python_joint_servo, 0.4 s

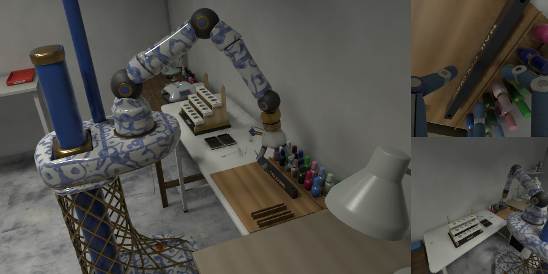R joints 15 52 -18 98 37 30 -58, 513 -236 73, 12 0 -99, 99 0 12, 72, tips 0 -44 147, 38 22 147, -38 22 146. Torso joints 580. Base. Camera -36 -1220 778, 25 85 -46, 94 -32 -9
arm.servo_j([0.270, 0.907, -0.323, 1.709, 0.643, 0.526, -1.018])
arm.gripper.move(0.072)
arm.move_thumb(0.000, -0.044, 0.147)
arm.move_index(0.038, 0.022, 0.147)
arm.move_middle(-0.038, 0.022, 0.146)
torso.move(0.580)
base.move(0.000, 0.000, 0.000)

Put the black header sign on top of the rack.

arm.servo_j([0.282, 0.937, -0.302, 1.703, 0.653, 0.498, -1.027])
arm.gripper.move(0.059)
arm.move_thumb(0.000, -0.036, 0.147)
arm.move_index(0.030, 0.017, 0.147)
arm.move_middle(-0.030, 0.017, 0.146)
